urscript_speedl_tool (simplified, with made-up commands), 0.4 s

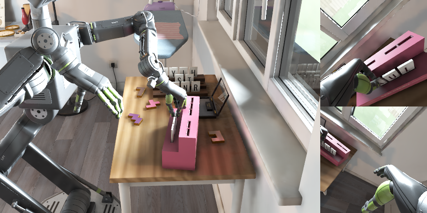R -177 447 807, 0 100 0, 100 0 -10, 96, tips 15 -12 123, 21 106 124, 4 106 125, -13 107 122, -28 104 102. L 52 680 1184, 1 100 0, -100 1 8, 0, tips 15 -35 125, 17 -52 126, 6 -44 71, -10 -40 63, -21 -39 56. Base. Camera 812, -1 48 88, 100 2 0

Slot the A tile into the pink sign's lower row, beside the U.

right: speedl(in_tool([0.000, 0.000, 0.000, 0.00, 0.00, 0.00]), a=5)
right: rq_move(0)
right: set_thumb([0.000, 0.000, 0.000])
right: set_index([0.000, 0.000, 0.000])
right: set_middle([0.000, 0.000, 0.000])
right: set_ring([0.000, 0.000, 0.000])
right: set_little([0.000, 0.000, 0.000])
left: speedl(in_tool([0.000, 0.008, -0.002, 0.00, 0.00, 0.00]), a=5)
left: rq_move(250)
left: set_thumb([-0.002, 0.024, 0.005])
left: set_index([-0.003, -0.011, 0.004])
left: set_middle([0.000, 0.000, 0.000])
left: set_ring([0.000, 0.000, 0.000])
left: set_little([0.000, 0.000, 0.000])
set_base([0.000, 0.000, 0.000])
